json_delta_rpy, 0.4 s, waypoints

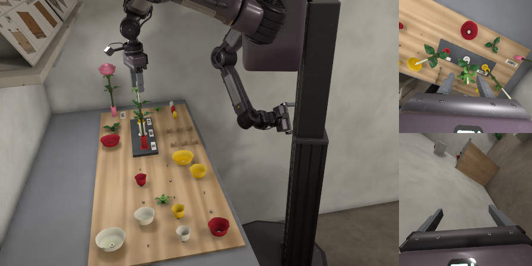R -102 -291 832, -82 -55 -18, -21 57 -79, 110. L 513 57 1098, 0 0 -100, 63 -78 0, 53. Base. Camera 71 1252 1552, 16 -87 -46, -99 -16 -4

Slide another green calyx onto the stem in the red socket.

{"right": {"position": {"x": 0.2, "y": 0.6, "z": 0.1}, "rotation": {"roll": 0.0, "pitch": -0.3, "yaw": -0.3}}, "left": {"position": {"x": 0.8, "y": 7.0, "z": 35.5}, "rotation": {"roll": 0.0, "pitch": -0.1, "yaw": 0.0}, "grip": 0.55}, "base": {"forward": -0.2, "left": -0.1, "turn_left": 0.0}}
